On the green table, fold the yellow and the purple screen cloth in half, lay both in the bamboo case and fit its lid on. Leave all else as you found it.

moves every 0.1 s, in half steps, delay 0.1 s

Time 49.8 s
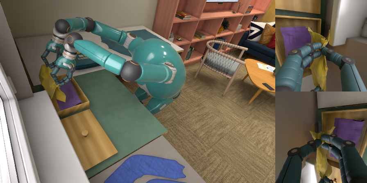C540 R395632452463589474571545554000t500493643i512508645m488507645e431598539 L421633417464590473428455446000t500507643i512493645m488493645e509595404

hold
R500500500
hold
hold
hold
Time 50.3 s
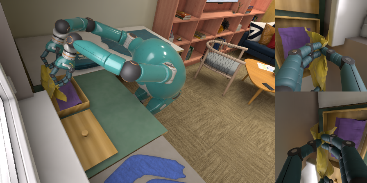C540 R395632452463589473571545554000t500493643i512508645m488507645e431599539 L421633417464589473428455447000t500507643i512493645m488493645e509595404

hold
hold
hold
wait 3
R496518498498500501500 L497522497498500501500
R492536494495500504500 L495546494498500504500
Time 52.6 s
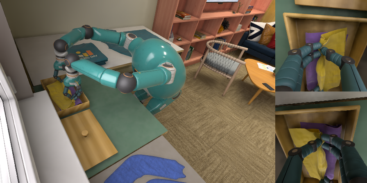C540 R408665461494600495580508560000t500494643i512508645m488507646e428612536 L434665426494600495420492440000t500507643i512493645m488493645e506610401

hold
hold
R500500500
R500498500 L500498500
R497490497t500499499i500501500m500500499 L497488497t500503500i500496500m500496500
R495476497t500487501i500512501m500512500 L496476495t500520502i500480502m500480502
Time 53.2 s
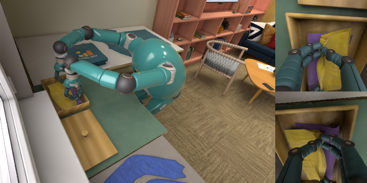C540 R408666462496600496580506560000t500494643i512508645m488508646e428612536 L434666427496600497420495440000t500507643i512493645m488493645e505610402

R492454494502500499500t500478502i500519501m500520501 L492456494t500531503i500471502m500471502
R491436492t500480502i500517501 L491436492t500528502i500473501m500473501
R497426497i500511501m500511501 L499426493t500516500
R502426506m500505500 L509428492
R502440512 L524450472e523470487
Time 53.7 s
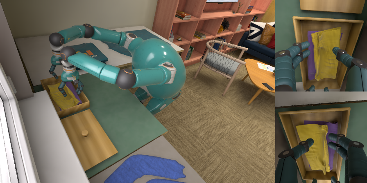C540 R407650461496600497580505560038t500472645i512527647m488526647e431604533 L433650425496600497420495440059t500539646i512462647m488463647e506603404

R495462512502500499500 L535478448
R489480512 L541500427502500499500
R487490513502500499500 L544512418503498497500
R484492516502500499500 L545514413
R486492517502500499500 L547516415502500499500
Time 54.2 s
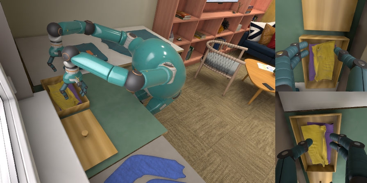C540 R405642464497600498580504560040t500471645i512528647m488528646e432601534 L443647408497600498421496439062t500540646i512461647m488461647e519603392

R486492514502500499500 L547516415500500497500
R486492514502500496500 L545516413500500497500
R487492513 L545516413503500497500
R487492513502500499500 L545516416
R487494513 L541514424500498497500
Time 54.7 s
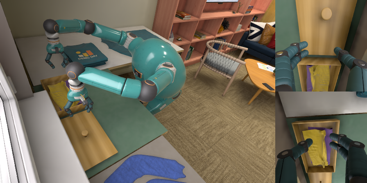C540 R401640468499600499580501560040t500471645i512528647m488528646e432601534 L456651384498600500421498439062t500540646i512461647m488461647e532606384

R489496512502500499500 L536512434
R492496509 L526508450e522498492
R494498505 L516506466
L509502485500500500500
R498500501
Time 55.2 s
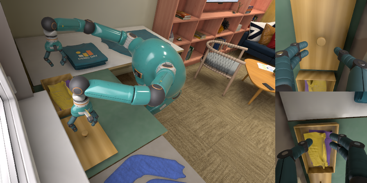C540 R398639471500600500580500560040t500471645i512528647m488528646e432600535 L464654369499600500421499439062t500540646i512461647m488461647e537607382

L498500501
hold
L500502500t500496500i500504500m500504500
L498512501t500495500i500505500m500505500
L500528503t500495500i500505500m500505500
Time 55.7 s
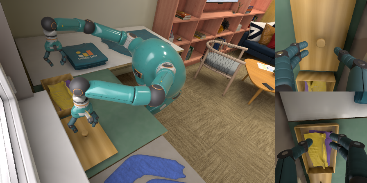C540 R398639471500600500580500560040t500471645i512528647m488528646e432600535 L464654369499600500421499439058t500538646i512462647m488463647e537607381

L498542504502502499500t500495500i500505500m500505500
L498548504t500495500i500505500m500505500
L498542504t500495500i500505500m500505500
L500530503t500495500i500505500m500505500
L498516501t500495500i500505500m500505500
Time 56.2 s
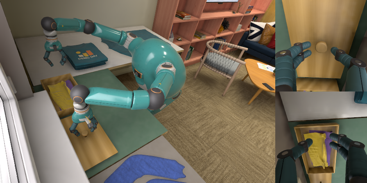C540 R398639471500600500580500560040t500471645i512528647m488528646e432600535 L464665370500600500420500439044t500531646i512469647m488470647e537611380

Lt500495500i500505500m500505500
L500500500t500495500i500505500m500505500
Lt500495500i500505500m500506500
Lt500495500i500505500m500505500
Lt500495500i500505500m500506500
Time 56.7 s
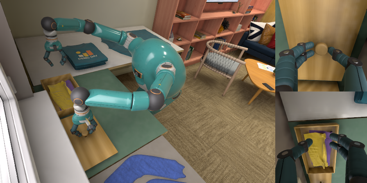C540 R398639471500600500580500560040t500471645i512528647m488528646e432600535 L463666371500600500421500439029t500523646i512477647m488478647e537612380

Lt500500499i500505500m500506500
Li500505500m500506500
Lt500497499i500501499m500501499
Lt500483495i500509496m500509496
Lt500471488i500519492m500518492
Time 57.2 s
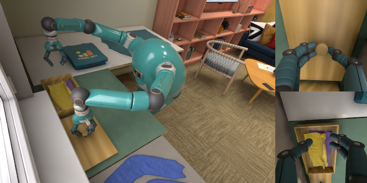C540 R398639471500600500580500560040t500471645i512528647m488528646e432600535 L463666371500600500421500439023t500522645i512481646m488483646e537612380

Lt500465481i500526488m500525488
L501496502
L500480500t500468482i500527488m500525488
L498460501
L495434504
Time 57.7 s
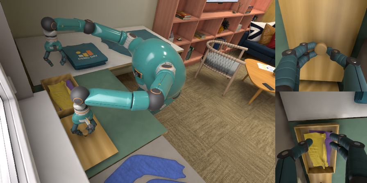C540 R398639471500600500580500560040t500471645i512528647m488528646e432600535 L463663371500600500421500439020t500519645i512481646m488484646e537610381

L492420512
L477438535
L459466557499500498500
L447488574e450486528
L442496584
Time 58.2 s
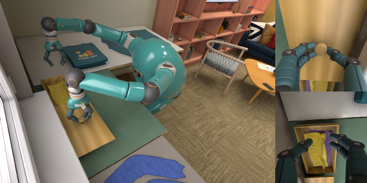C540 R398639471500600500580500560040t500471645i512528647m488528646e432600535 L455650382501600500420500439020t500519645i512481646m488484646e528605386

L440500588
L440502588
L439502586
L439500586
L440500588
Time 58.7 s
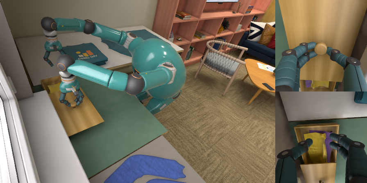C540 R398639471500600500580500560040t500471645i512528647m488528646e432600535 L438651406501600500421501439020t500519645i512481646m488484646e511605398

L440500588
L439500586
L441500585
L442500584
L447500577500502503500
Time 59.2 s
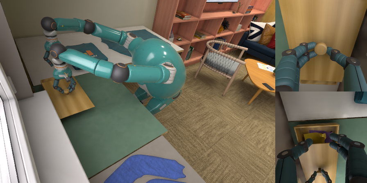C540 R398639471500600500580500560040t500471645i512528647m488528646e432600535 L422652430501600500421501439020t500519645i512481646m488484646e494606420

L460500559
L474498537498500501500
L488498517
hold
hold
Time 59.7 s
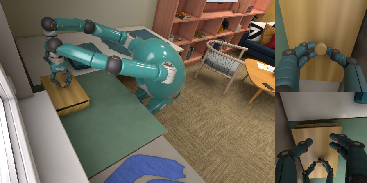C540 R398639471500600500580500560040t500471645i512528647m488528646e432600535 L415652440500600500420500440020t500519645i512481646m488484646e488607433

hold
L500498500
L498500501
L495504504
L494508502
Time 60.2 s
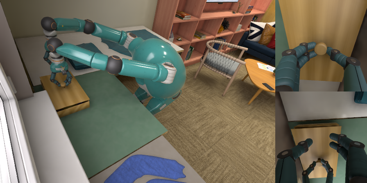C540 R398639471500600500580500560040t500471645i512528647m488528646e432600535 L415653440500600500420500440020t500519645i512481646m488484646e488607434

L498512501
L500514500
L502514499t500469484
L501512502
L500510500
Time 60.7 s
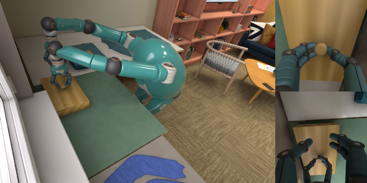C540 R398639471500600500580500560040t500471645i512528647m488528646e432600535 L415657440500600500420500440020t500519645i512481646m488484646e488609432

L500510500
hold
hold
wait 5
L500498500
hold
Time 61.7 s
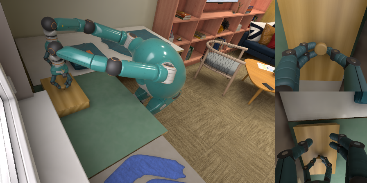C540 R398639471500600500580500560040t500471645i512528647m488528646e432600535 L415657440500600500420500440020t500519645i512481646m488484646e488609433

hold
hold
L500498500
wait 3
L500500500t500477490i500520492m500518493
Lt500493497i500506498m500505498
Lt500501500i500499500m500499500
Lt500502500i500498500m500498500
Lt500502500i500497500m500497500
Lt500503500i500496500m500495500
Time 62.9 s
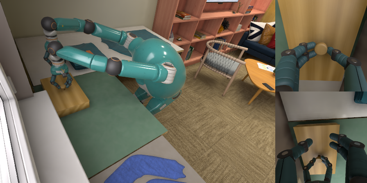C540 R398639471500600500580500560040t500471645i512528647m488528646e432600535 L415657440500600500420500440025t500522645i512479646m488482646e488609432

Lt500514500i500486500m500484500
Li500487500m500483500
Lm500488500
Lm500495500
hold
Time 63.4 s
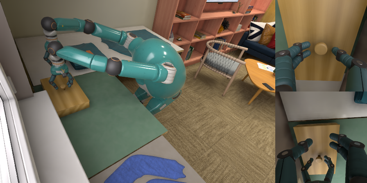C540 R398639471500600500580500560040t500471645i512528647m488528646e432600535 L415657440500600500420500440054t500536645i512465646m488465646e488609432

hold
L500496500
L500486500
R501498502 L503470500
R509494508 L515446503
R517488517 L532432505
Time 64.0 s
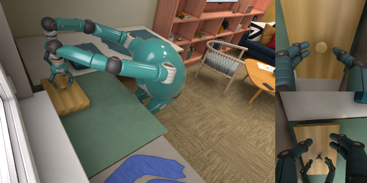C540 R399639471500600500580500560040t500471645i512528647m488528646e431600536 L415652440500600500420500440055t500536645i512464646m488465646e489605432

R527482530 L552440506
R535478536 L569456511
R541472541e498478554 L580460512
R545468546e504468559 L588458513
R545468548e506474560 L593456512
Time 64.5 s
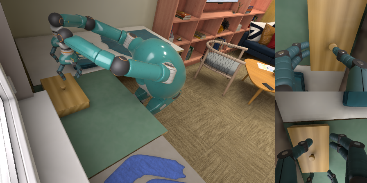C540 R408633480500600500580500560040t500471645i512528647m488528646e431595550 L432637443499600499420499440055t500536645i512464646m488465646e501596413

R544470547 L588458513
R536476538 L571466511
R524484527 L550476508
R513492515 L527488504
R505498506 L510496502
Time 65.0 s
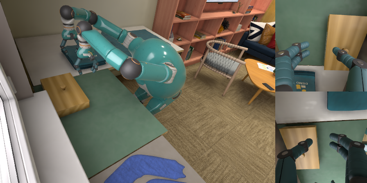C540 R417626491500600500580500560040t500471645i512528647m488528646e432592560 L452628445499600499420499440055t500536645i512464646m488465646e510592405

hold
hold
hold
hold
hold
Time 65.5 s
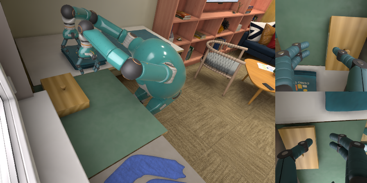C540 R418626491500600500580500560040t500471645i512528647m488528646e432592560 L452628446500600500420500440055t500536645i512464646m488465646e510592405

hold
hold
hold
hold
hold
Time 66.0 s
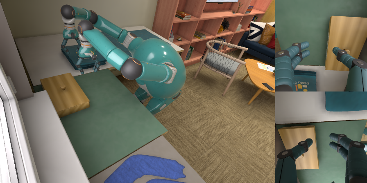C540 R418626491500600500580500560040t500471645i512528647m488528646e432592560 L452628446500600500420500440055t500536645i512464646m488465646e510592405

done
